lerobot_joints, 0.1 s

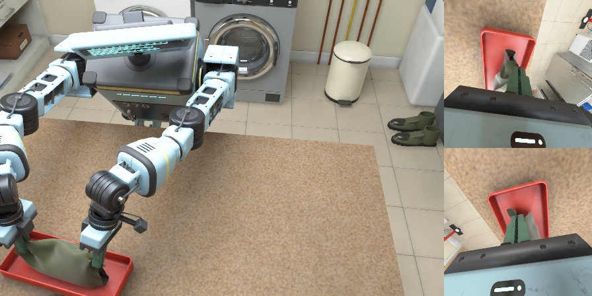R joints 137 10 -102 35 102 -92 -55, 714 -184 81, 5 -2 -100, -98 18 -6, 3. L joints 135 -5 -87 23 94 -79 -71, 749 28 112, 29 -20 -93, 93 -15 33, 3. Torso joints 278. Base. Camera 1219 374 995, -71 -8 -70, -11 99 1
{"right_j1.pos": 137.2, "right_j2.pos": 9.8, "right_j3.pos": -101.6, "right_j4.pos": 34.8, "right_j5.pos": 102.3, "right_j6.pos": -92.1, "right_j7.pos": -55.4, "right_grip.pos": 3, "left_j1.pos": 135.1, "left_j2.pos": -5.4, "left_j3.pos": -86.7, "left_j4.pos": 23.3, "left_j5.pos": 93.8, "left_j6.pos": -79.2, "left_j7.pos": -71.4, "left_grip.pos": 3, "t1.pos": 277.6, "forward.pos": 0.0, "left.pos": 0.0, "turn_left.pos": 0.0}

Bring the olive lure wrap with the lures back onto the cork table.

{"right_j1.pos": 137.5, "right_j2.pos": 9.7, "right_j3.pos": -101.4, "right_j4.pos": 34.5, "right_j5.pos": 102.3, "right_j6.pos": -92.5, "right_j7.pos": -55.5, "right_grip.pos": 5, "left_j1.pos": 135.6, "left_j2.pos": -6.8, "left_j3.pos": -86.3, "left_j4.pos": 20.4, "left_j5.pos": 94.2, "left_j6.pos": -80.2, "left_j7.pos": -73.0, "left_grip.pos": 0, "t1.pos": 277.8, "forward.pos": 0.1, "left.pos": -0.1, "turn_left.pos": 0.0}
